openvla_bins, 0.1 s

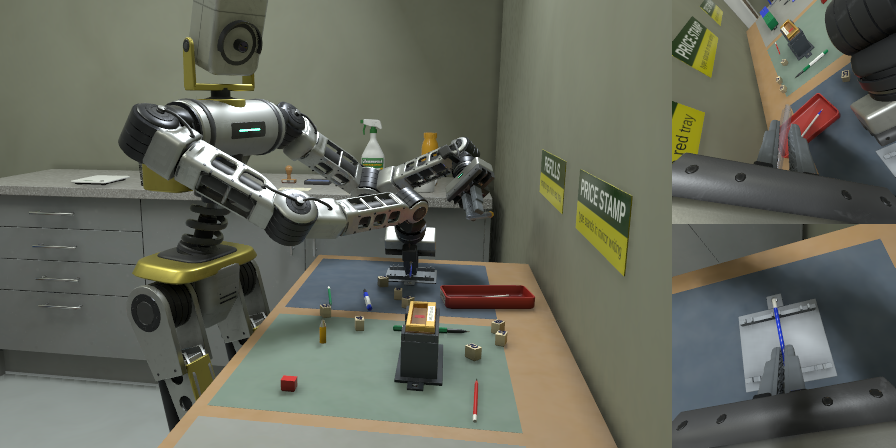R 176 106 1453, 10 70 71, 98 3 -17, 4. L 300 -26 1337, -3 69 -72, -53 60 60, 13. Base. Camera 1262, 0 -98 -20

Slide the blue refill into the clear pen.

128 123 126 128 128 128 0 128 128 128 128 128 128 0 128 128 128
